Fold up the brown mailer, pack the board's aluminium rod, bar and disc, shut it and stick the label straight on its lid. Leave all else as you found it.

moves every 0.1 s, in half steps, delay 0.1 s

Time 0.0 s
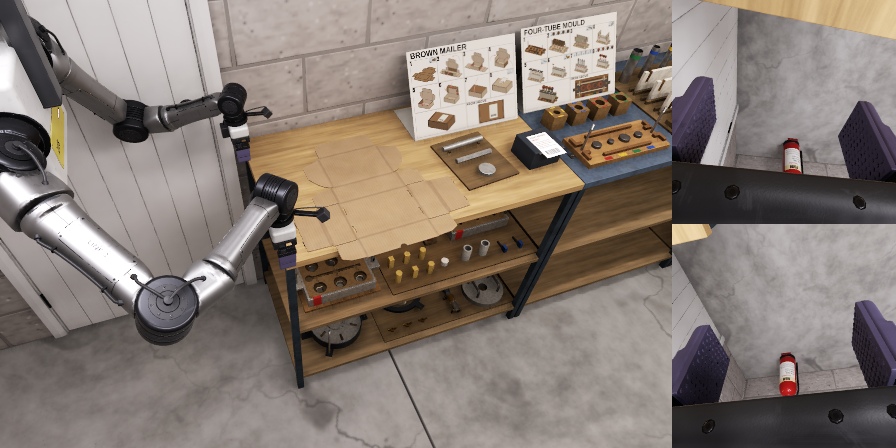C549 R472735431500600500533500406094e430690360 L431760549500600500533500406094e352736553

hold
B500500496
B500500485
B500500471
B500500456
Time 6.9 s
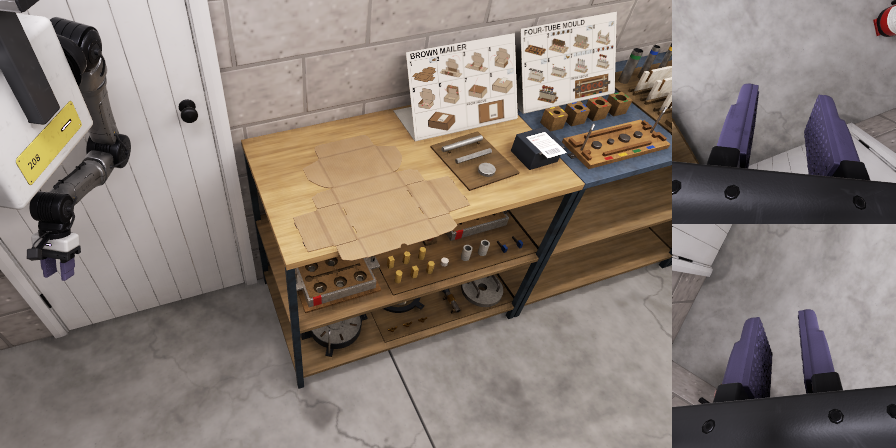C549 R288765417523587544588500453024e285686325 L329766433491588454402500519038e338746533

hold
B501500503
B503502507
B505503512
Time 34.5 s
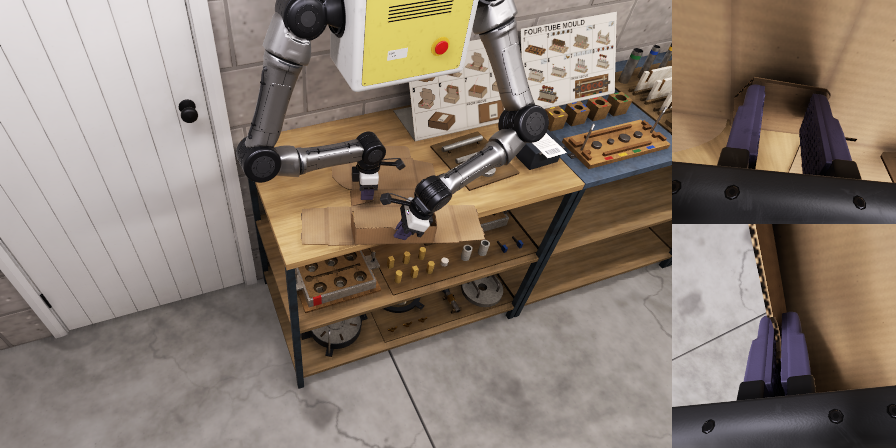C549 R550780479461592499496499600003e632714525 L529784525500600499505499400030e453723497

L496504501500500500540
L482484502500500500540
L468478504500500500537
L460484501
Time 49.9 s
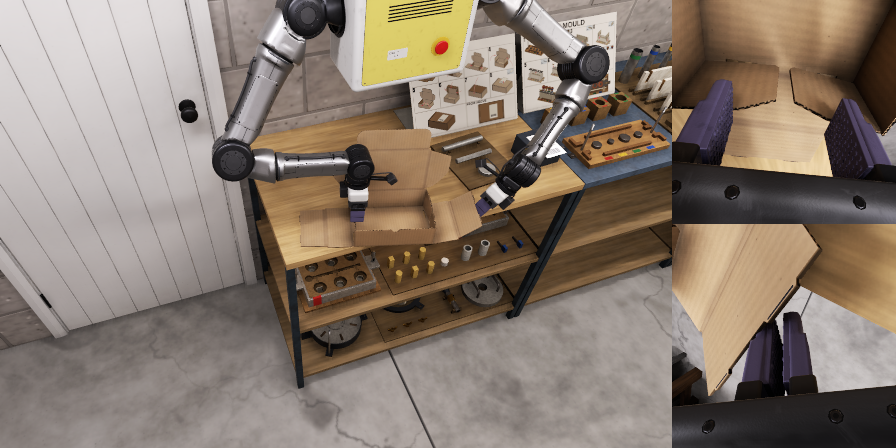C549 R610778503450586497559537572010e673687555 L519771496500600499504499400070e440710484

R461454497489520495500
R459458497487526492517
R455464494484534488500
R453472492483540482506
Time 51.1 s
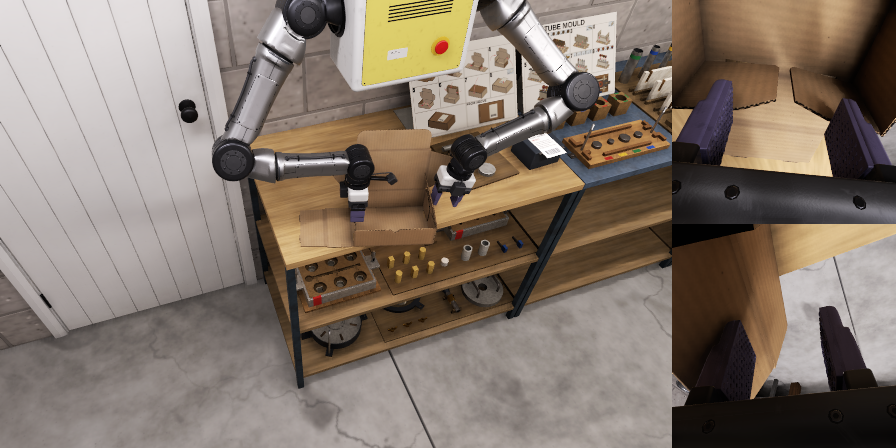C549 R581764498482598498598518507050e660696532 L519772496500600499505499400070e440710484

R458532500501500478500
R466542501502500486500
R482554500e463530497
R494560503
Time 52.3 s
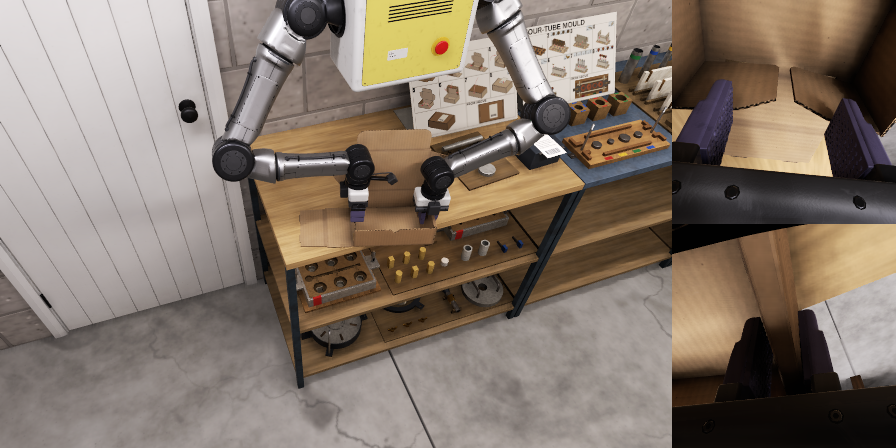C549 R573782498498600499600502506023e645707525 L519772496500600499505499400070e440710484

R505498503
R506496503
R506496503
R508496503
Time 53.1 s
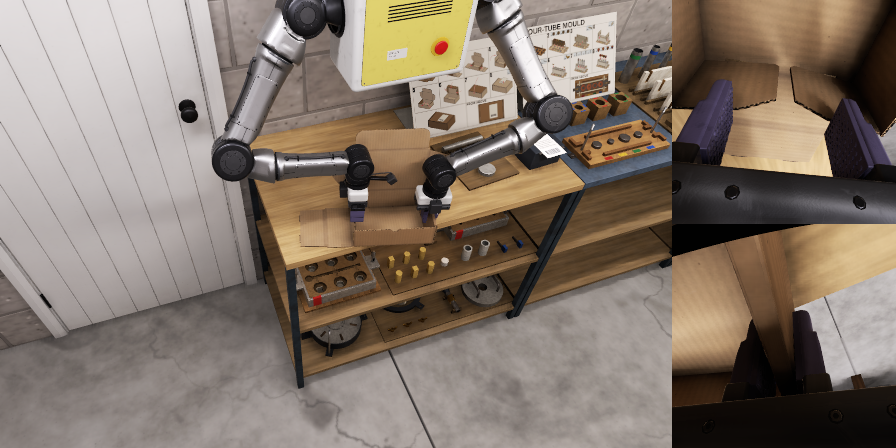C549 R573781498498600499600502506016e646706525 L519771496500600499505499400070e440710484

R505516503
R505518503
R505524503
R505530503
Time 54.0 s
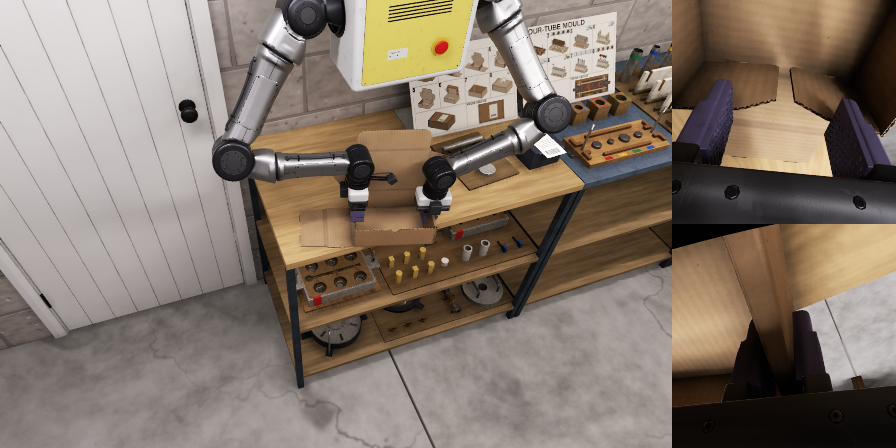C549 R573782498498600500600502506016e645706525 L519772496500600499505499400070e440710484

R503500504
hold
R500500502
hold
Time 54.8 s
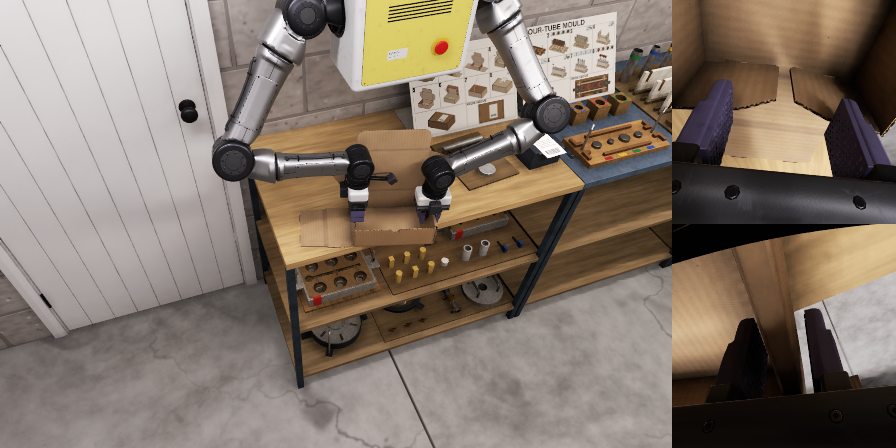C549 R573782498500600500600500506032e645707525 L519772496500600499505499400070e440710484

R500510502502500484500
R502508502502500484500
R500506502501500490500
hold
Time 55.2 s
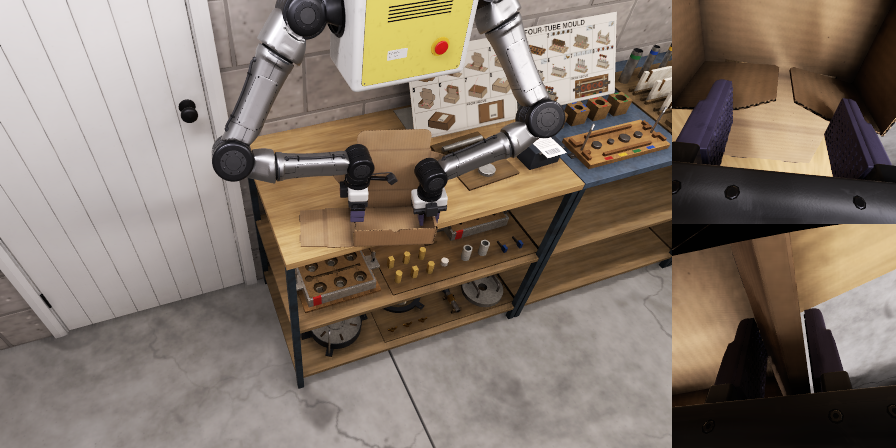C549 R574784498511599501599489507032e641708523 L519772496500600499505499400070e440710484

hold
R500500502500500500469
hold
hold
hold
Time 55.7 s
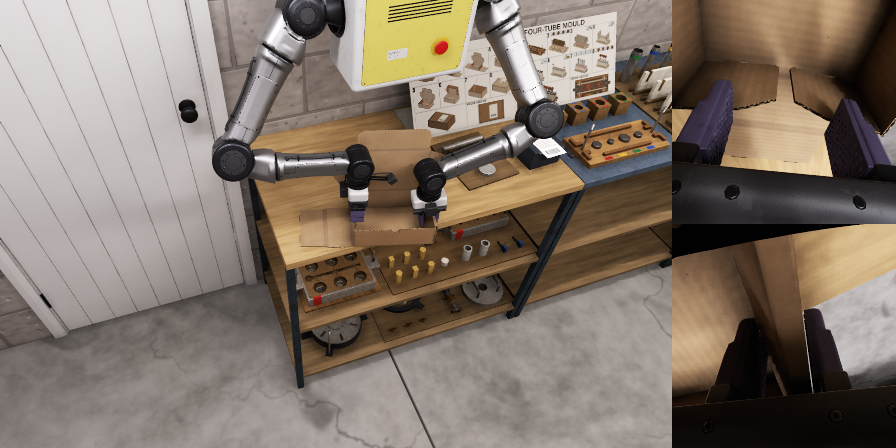C549 R573784498511599500599489507029e640708522 L519772496500600499505499400070e440710484

hold
R498502500502498500500
R496502501500498502500
R496502501500498502500
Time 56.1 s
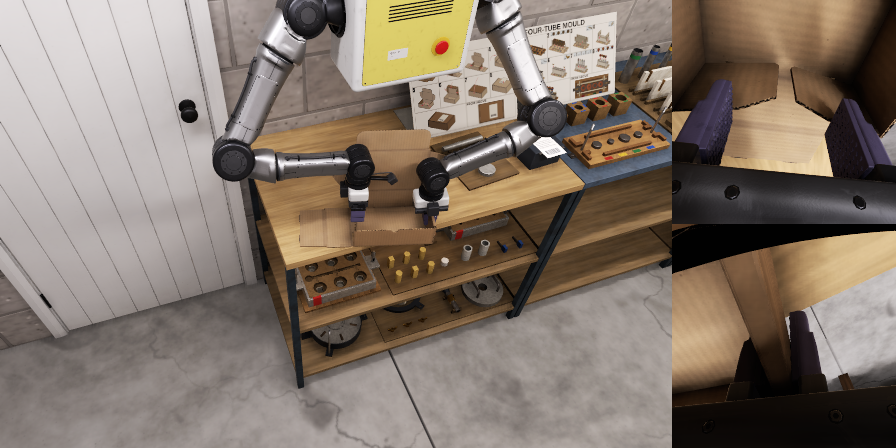C549 R574783498508600500599492506012e642707523 L519772496500600499505499400071e440710484

R498502500500498502500
R498502502501498504500
R500502502501498504500
R500500502501498504500
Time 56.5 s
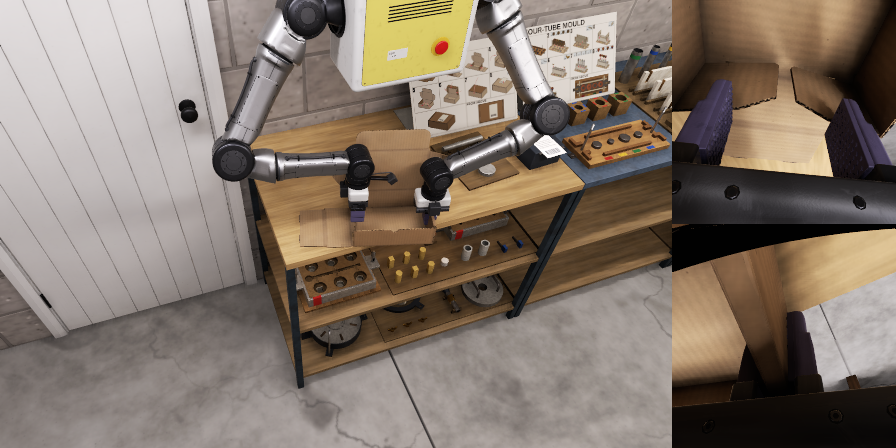C549 R574783498502600500600498505009e644707524 L519772496500600499505499400071e440710484

R502500502501498504500
R502500502501498504500
hold
hold
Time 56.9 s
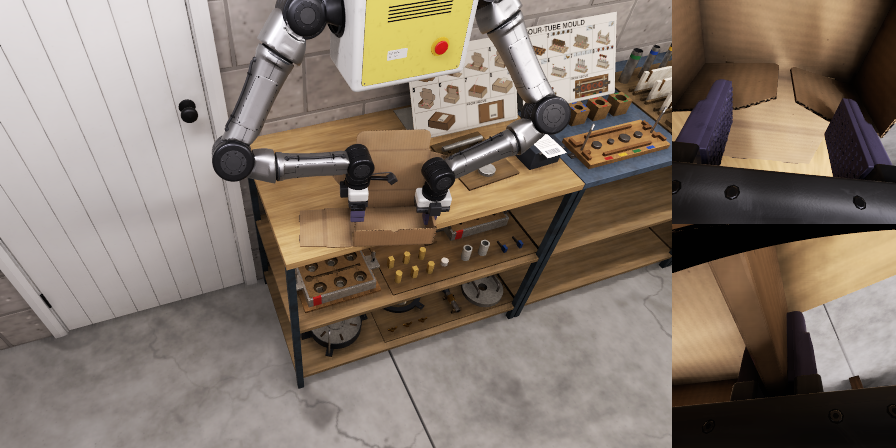C549 R574784498500600500600500505009e645706525 L519772496501600499504499400071e440710484

R502498502500498502507
R502500502
R502504502
R502508502
R502514502
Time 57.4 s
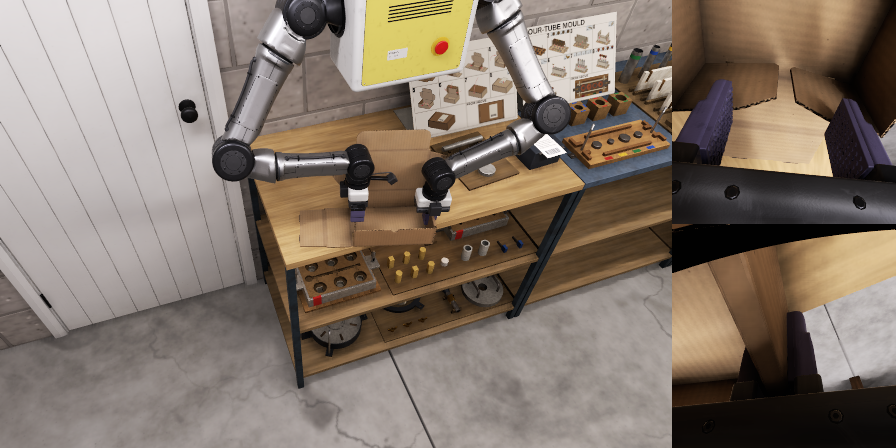C549 R574784498500600500600500506009e645706525 L519772496500600499504499400071e440710484

R502516502500498500500
hold
R502512502
hold
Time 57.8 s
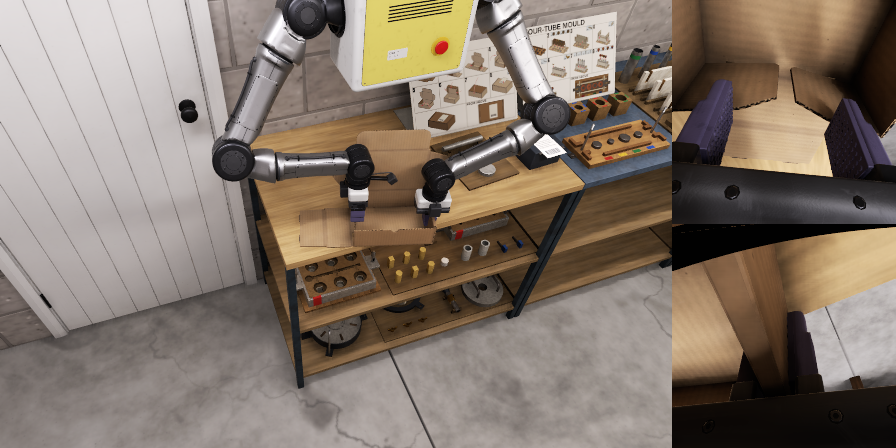C549 R574785498500600500600500505010e645707525 L519772496500600499504499400070e440710484

hold
hold
R502506502500496500490 L498494498500496502500
R502502502 L497470492500494500460
L475454491499496492460
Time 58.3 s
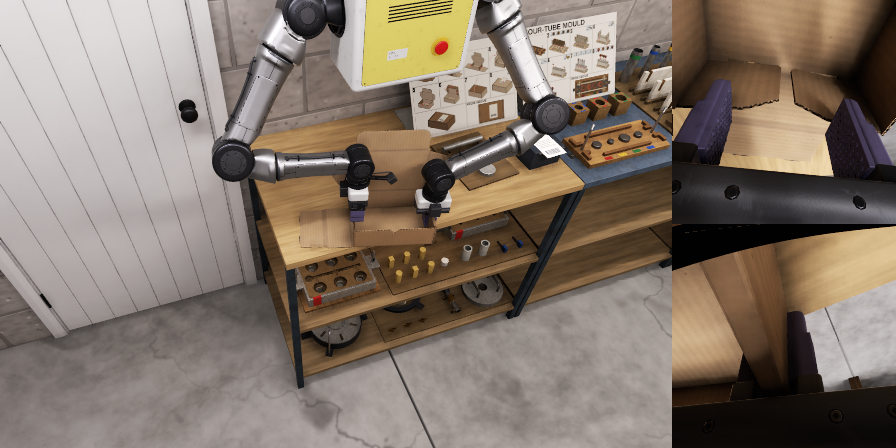C549 R574785498500600500600500507010e645707525 L519770496500600500506500400072e440710483

R499502506 L439454498500498486460
R488502530e498510518 L408470508502500482460
R480502557e496518531 L396482518501498478460
R474502578500498500500e497520537 L394492537501490478460
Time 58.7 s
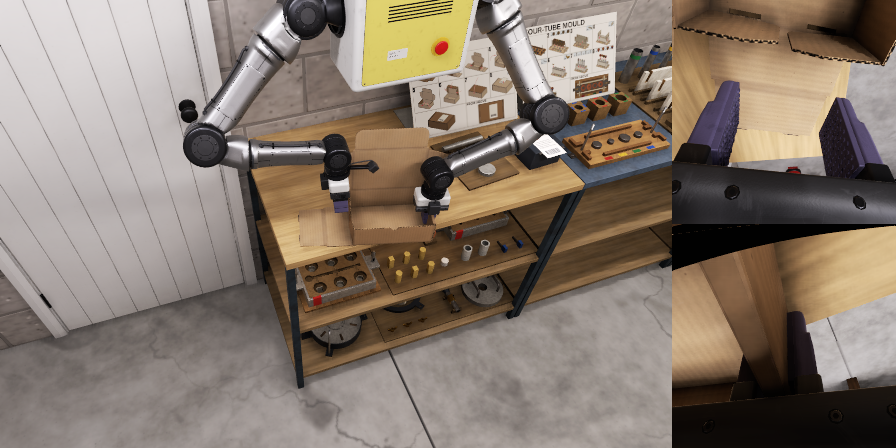C549 R573785502500600500600500508009e645708527 L505762496511599500507499400057e425698483

R473502584e493522539 L398498552497480478460
R474502588500496500500e492524544 L406502567495470480460
R472502591e490524544 L410502579494464483465
R474502588500498500500e488522544 L414502580492460483500
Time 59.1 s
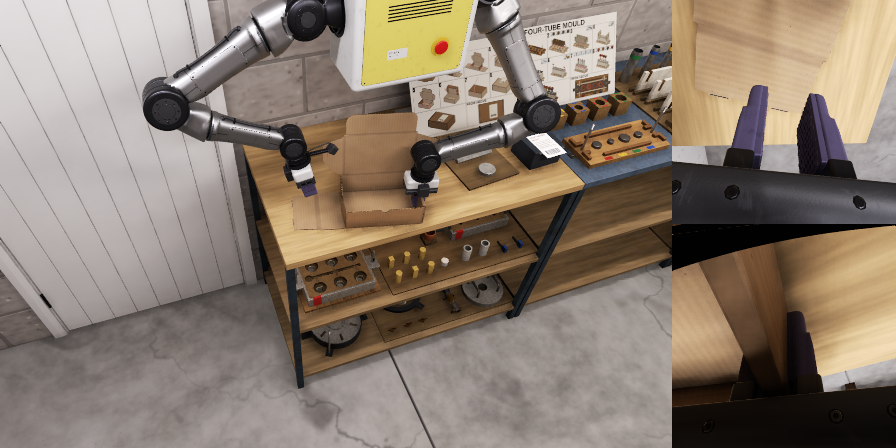C549 R567785520500600500600500510009e643712535 L484761508526597501524495403021e405677491

R472502589502498500500e486522544 L417502584492458483500
R472502589500496500500e484524545 L417508584492458483500
R473502584e484522545 L420516582490460483500
R476502574500498500500 L428538576488462484500
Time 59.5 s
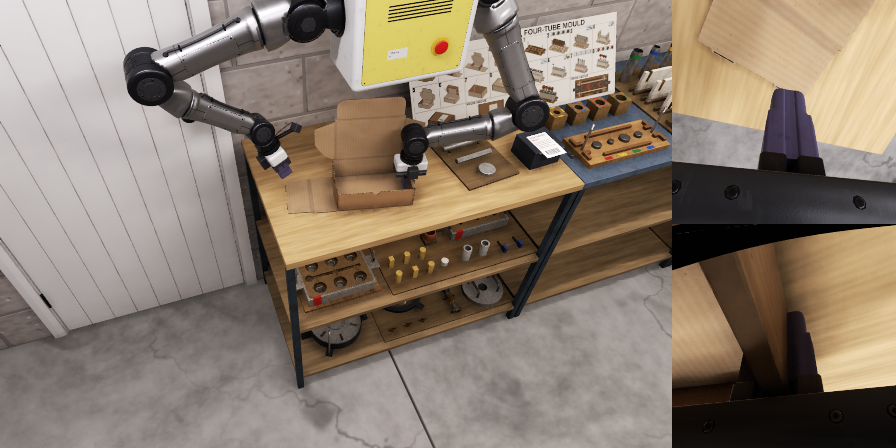C549 R561785539500600500599500512009e641717545 L465762526537593504551484415000e397663497

R480502561500498502500 L438562567486466484500
R491500536499498508500 L462574544486470486500
R500498512498500516500 L483576523488474487500
R506496499499500522500 L505566503491482491500
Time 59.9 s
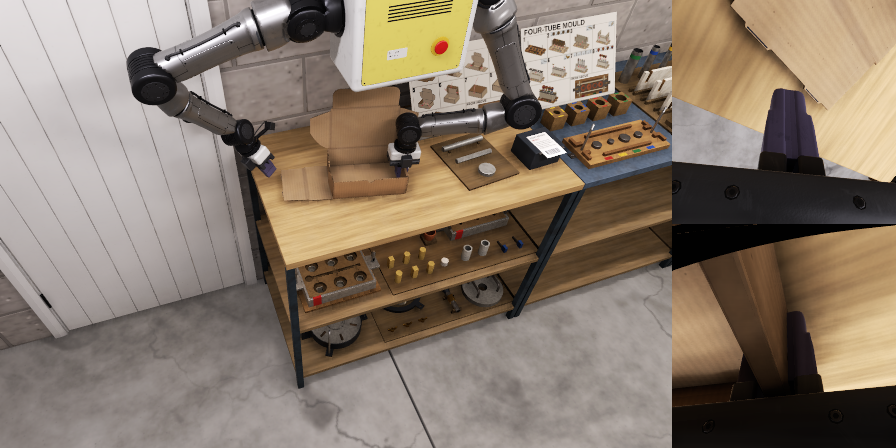C549 R558785550496600499599504513009e638720552 L454775538546589506567470432000e397667503

R504494499499500520500 L516550500495488495500
R502496500498500512500 L528528500497494496500
L535508503498498498510
R498500498499500496500 L535480503498498500508
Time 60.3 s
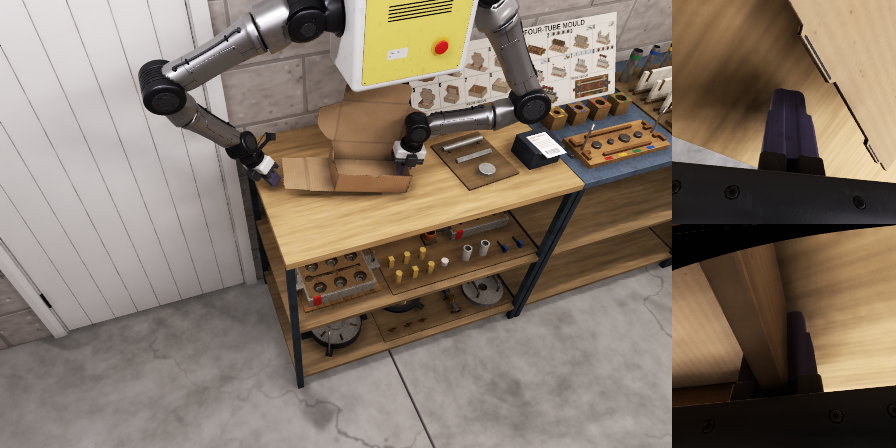C549 R559784550485599498598515513009e644717553 L458784539550587506570464438000e399676507

R498502498503500490500 L531460502496496501513
R494504499502500488500 L529450502496492499500
R496504501502500488500 L535452503494488499527
R498502500502500486500 L537454503490484501500
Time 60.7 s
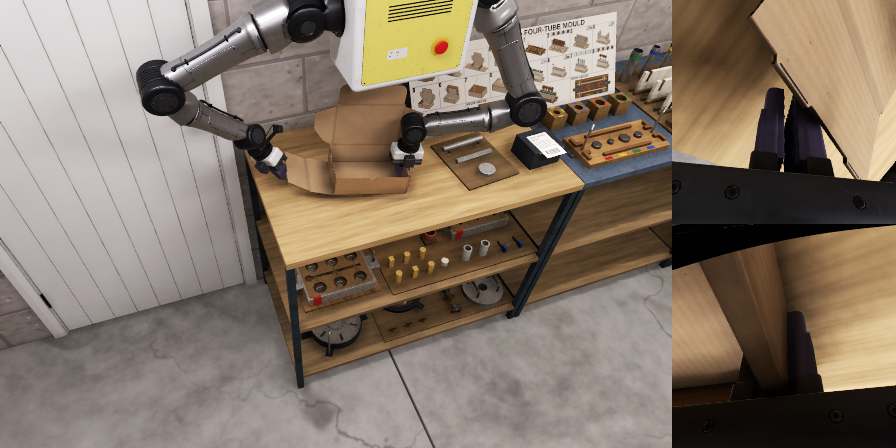C549 R558784549492600499599508513009e642718552 L465776540550587506573462443006e400675504

R498502500502500486500 L539456503488478504534
L543460502485472508500
L547466504481466511522
L549474503478458513500
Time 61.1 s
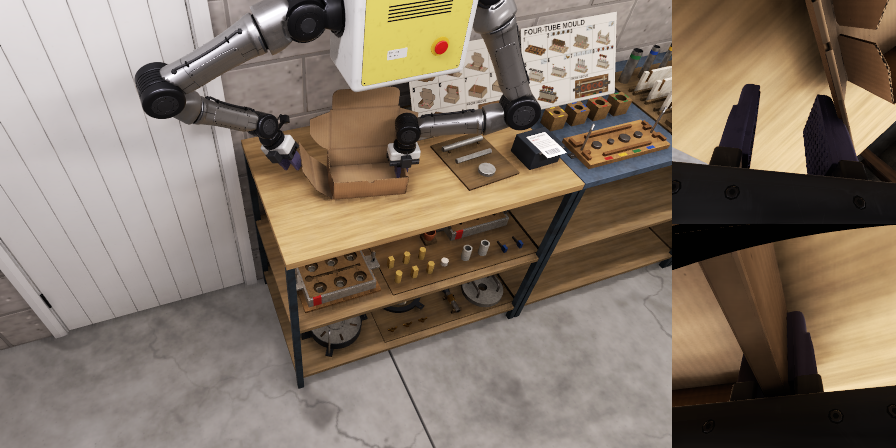C549 R558785549499600500599501514009e638720551 L474767540544589506583461461040e400674501

L549482501476452517505
L553492501479454521500
L557500500483458521500
L557506500487466520500e556578496
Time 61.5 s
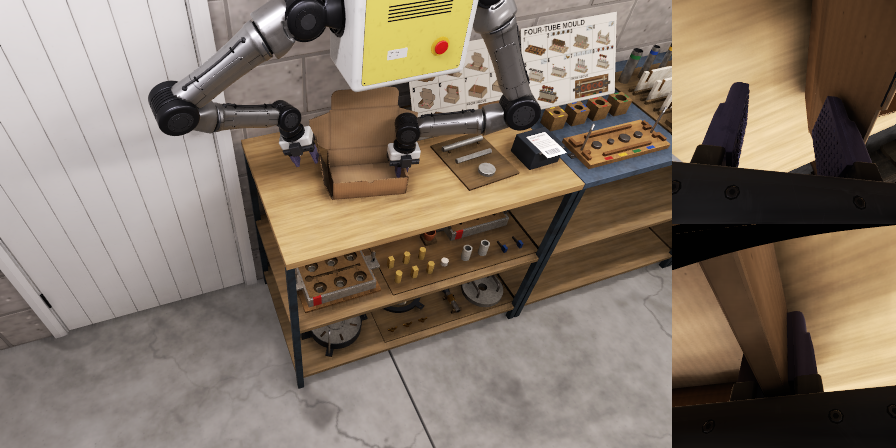C549 R558785550500600500599500513009e638720551 L484763541530595504595470496050e407685498

L555510501491476521497e563580502
L555516503493486525500e572584506
L553520503494494527490
L549526505496500527500
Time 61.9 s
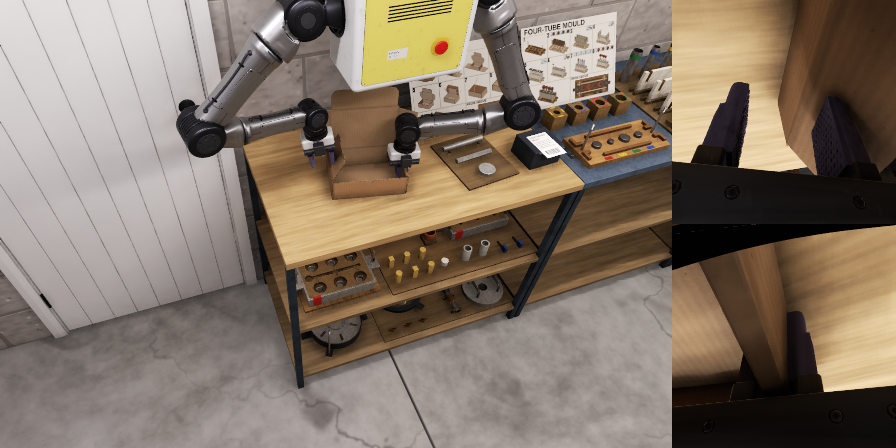C549 R558785550500600500599500513009e638720551 L496765541513599502598487514048e420702497

L543536504497502523489
L531548502498502512500
L514556500499500506500
L500560498499500508500
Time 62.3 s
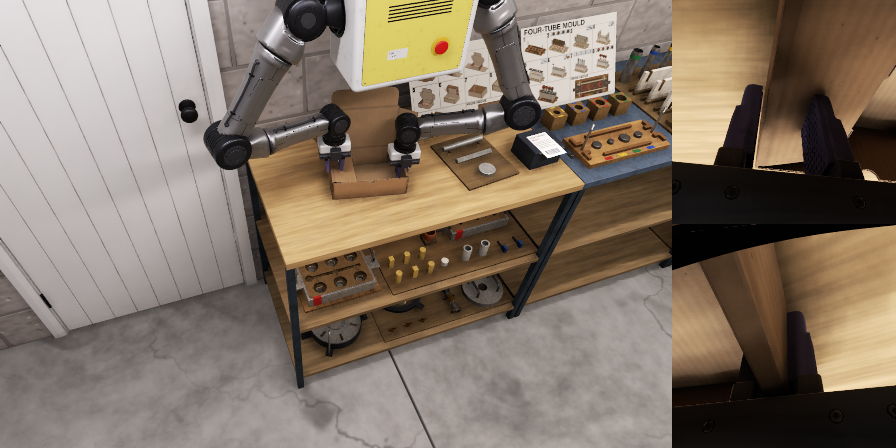C549 R558785550500600500599500513009e638720551 L503773542500600500599500514032e434714500

L495556497497502510500
L488544498496502515500
L484532498496502517467
L488518498
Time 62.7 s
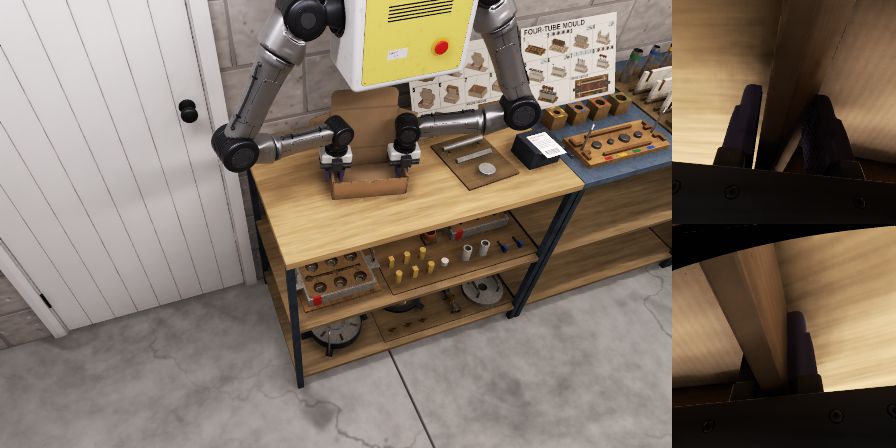C549 R558785550500600500599500513009e638720551 L502783542491600499599509514033e438717501

L492508497499500504500
hold
hold
L494506499499500504500
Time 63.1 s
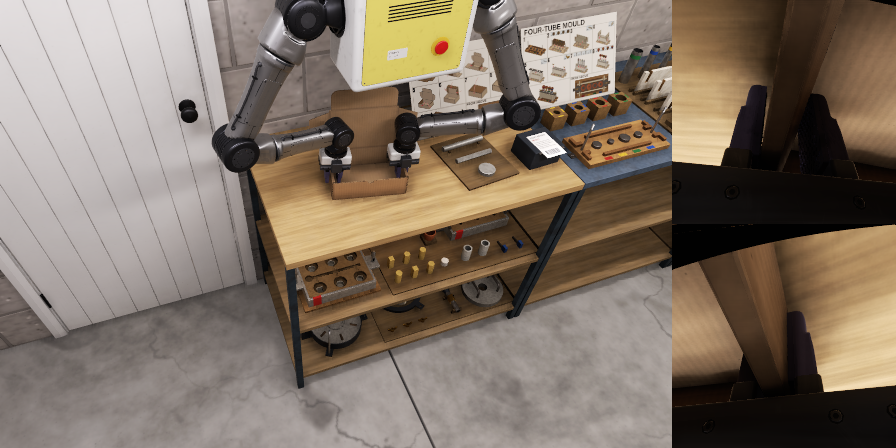C549 R558785550500600500599500513009e638720551 L502783542491600499599509513026e439717501

L494506499498500502500
L494506499498500500500
L494506499498500500500
L496506499498500500500
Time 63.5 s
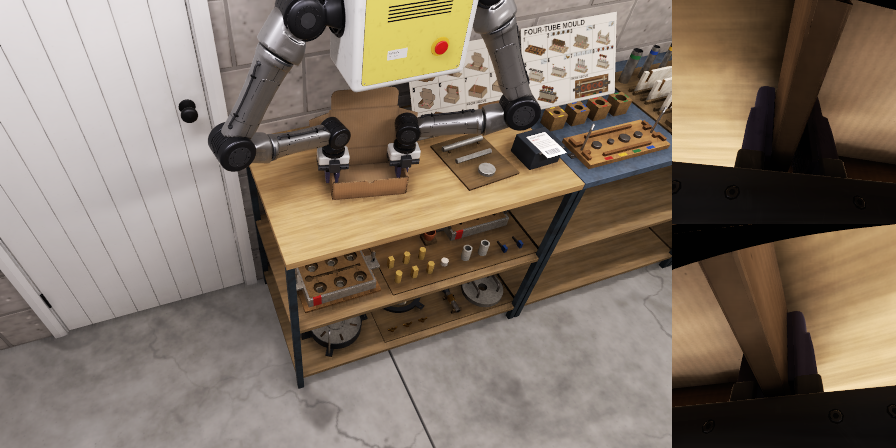C549 R558785550500600500599500513009e638720551 L501783542496600499599504513015e437716500

L496506499500500498500
L500504498499500496500
L498504498499500496500
hold
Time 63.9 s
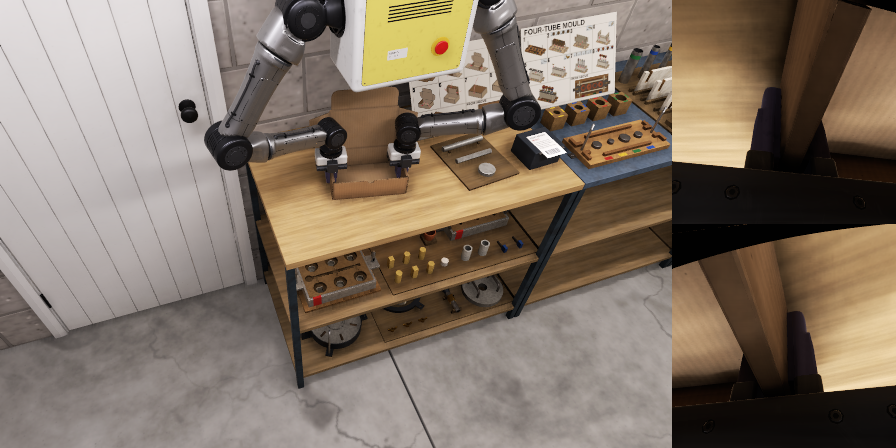C549 R558785550500600500599500513009e638720551 L501783542500600500599500513009e435714500

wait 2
L498504500500500498507
Le495498507
L498508498
L498514498500500500500
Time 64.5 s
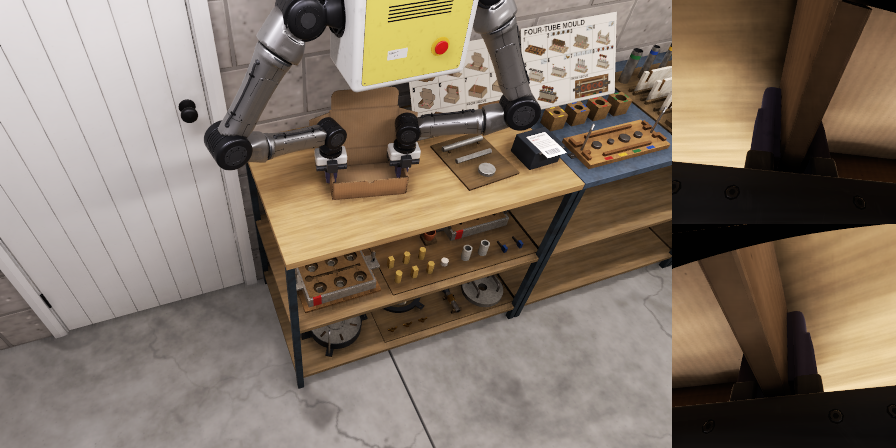C549 R558785550500600500599500513009e638720551 L501783542500600500599500513009e434714500

L498518498
L498520498
L498516498498500500500
hold
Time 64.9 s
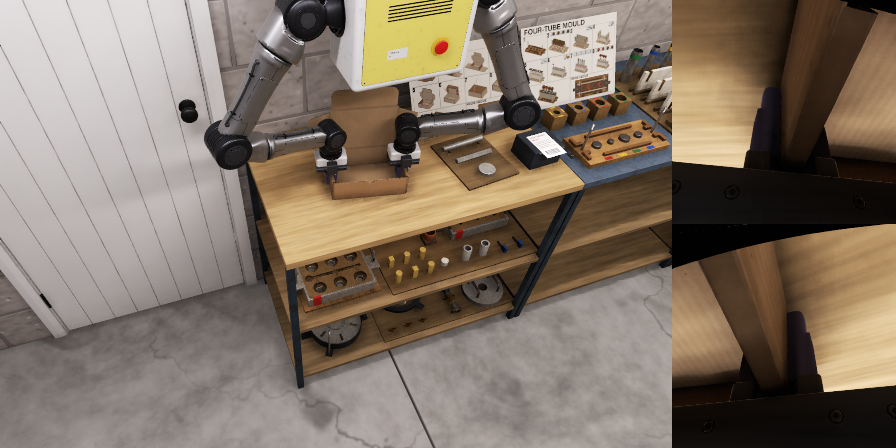C549 R558785550500600500599500513009e638720551 L501785542500600500599500513009e434714500

hold
hold
R500500498500500500517 L498508500500498500490
hold
hold
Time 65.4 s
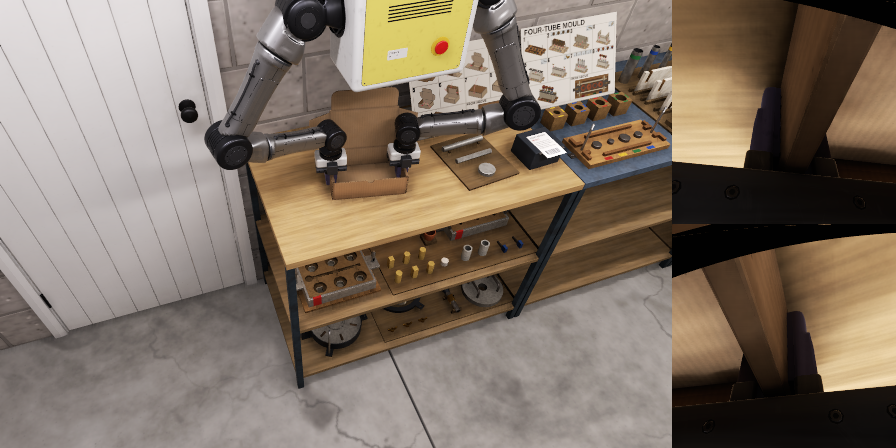C549 R558785550500600500599500513009e638720551 L501785542500600500599500513009e434714500

hold
hold
hold
R500500502
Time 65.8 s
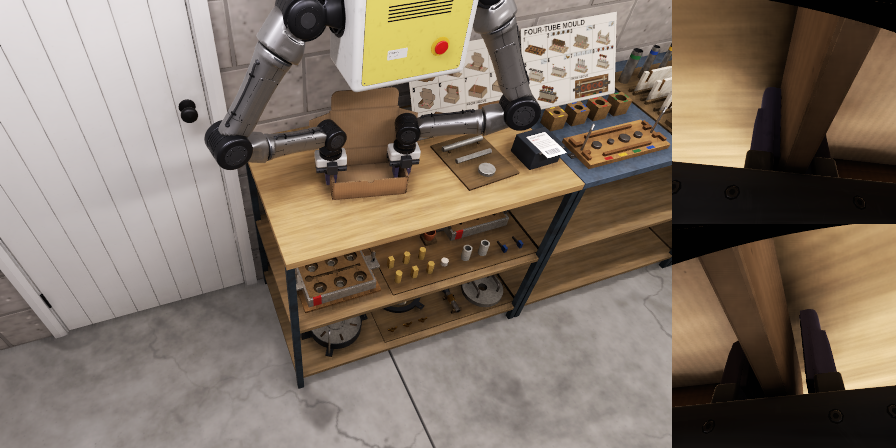C549 R558785549500600500599500513026e638720551 L501785542500600500599500513009e435715500

hold
R500484502e503498508 L498506500
R502456500e509496505 L498502500
R506432499500500500540e516492498
R512422498500500500540e520488495 L500500498
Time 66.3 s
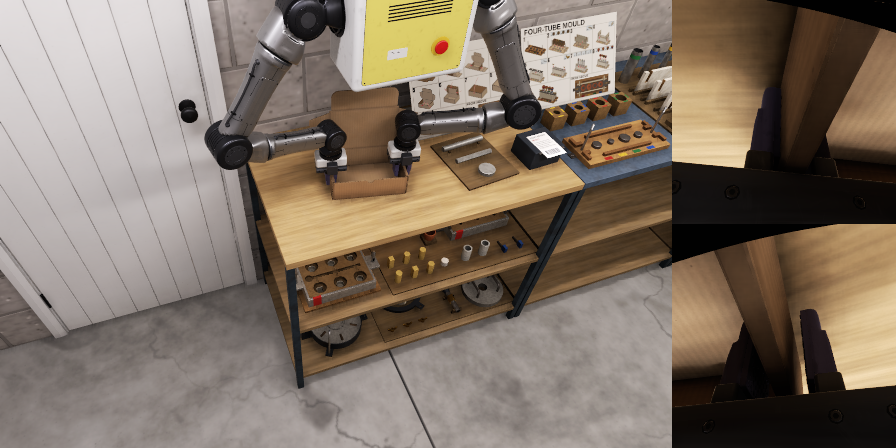C549 R558780550500600500599501513026e638720551 L501785542500600500599500514009e434714500

R537430505500500500540
R576448510500500500540 L500500500
R609470513502500498540
R619488514500498498534e605414544
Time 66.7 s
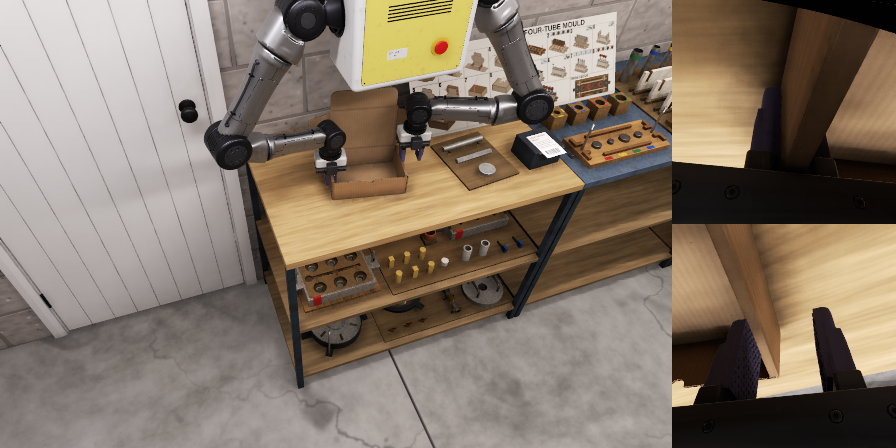C549 R566766550499600500599501513047e648714552 L500785541500600500599500514009e434714500

R619500514500496500500e601404557
R619504516500494500500e589400561
R621508512500490500500e577396560
R621512512500488500500e563396560
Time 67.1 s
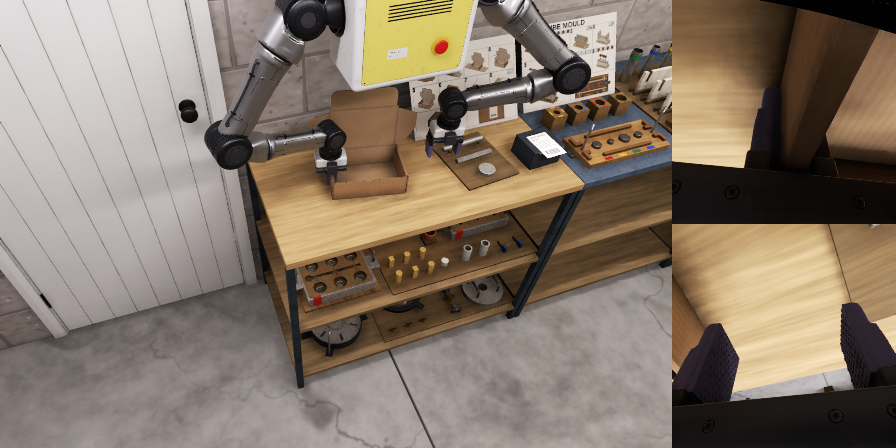C549 R592765553500600500599500516081e669694563 L501785542500600500599500514009e434714500

R618516510500486500500e548402558
R618520510500484500500
R606522508500484500500
R584522507500486500500
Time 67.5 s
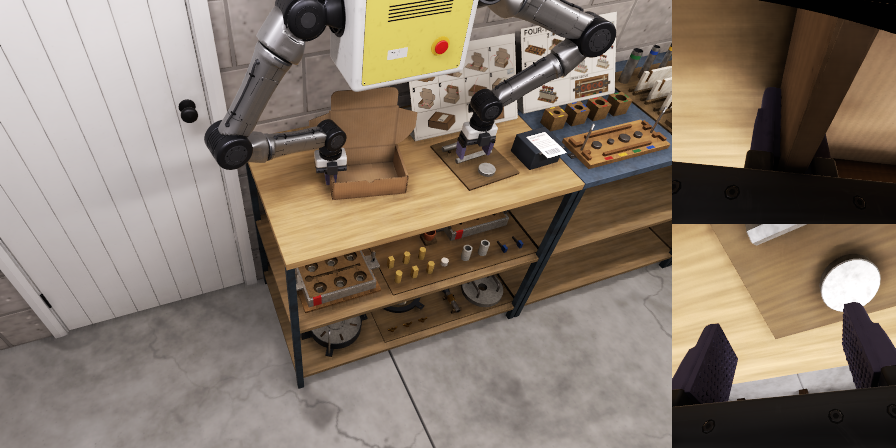C549 R618768556499600500597501526081e680673575 L501785542500600500599500514009e434714500

R551516503500490500500
R523506503
hold
R500500500
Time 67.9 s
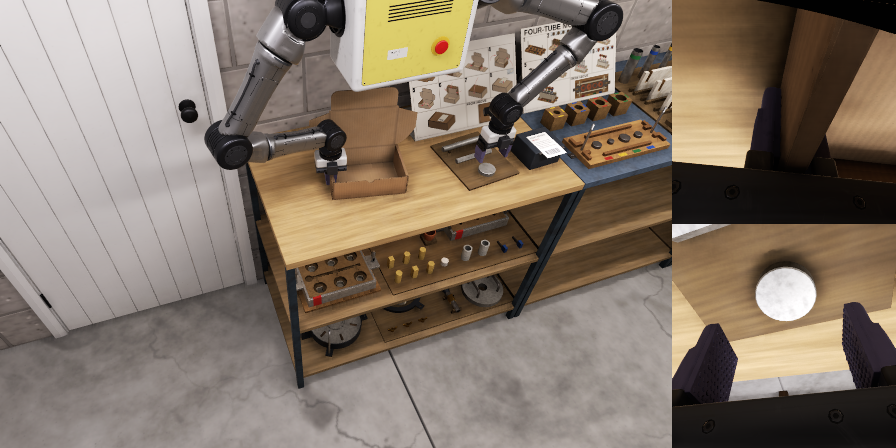C549 R630771557499600500594501533081e682666580 L501785542500600500599500514009e434714500

hold
R500514500
R500538502
R498552502
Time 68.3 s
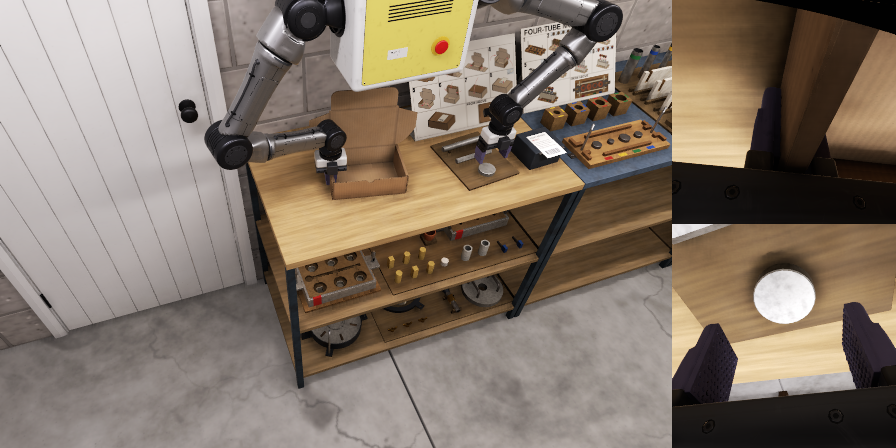C549 R630773557499600500594501533081e682667579 L501785542500600500599500514009e434714500

R500552500
R500546500
R500540500
R500528500
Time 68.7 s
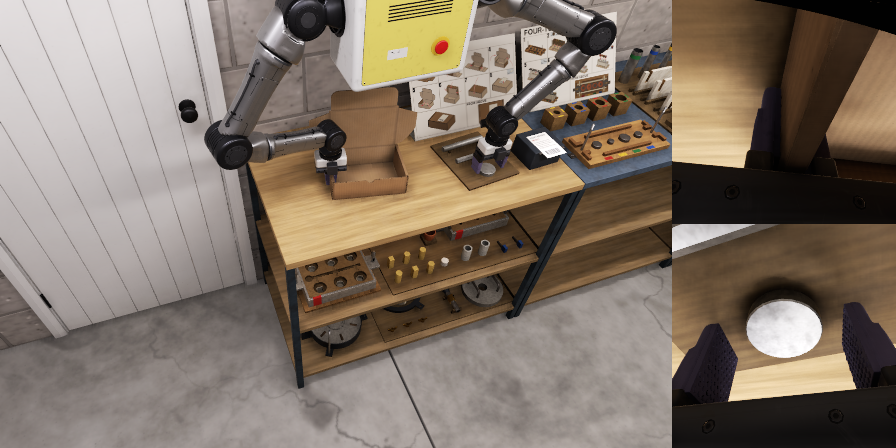C549 R630784557499600500594501533081e680674575 L501785542500600500599500514009e434714500

hold
R500502500
R500500500500500500460
R500500500500500500460
R500500500500500500460
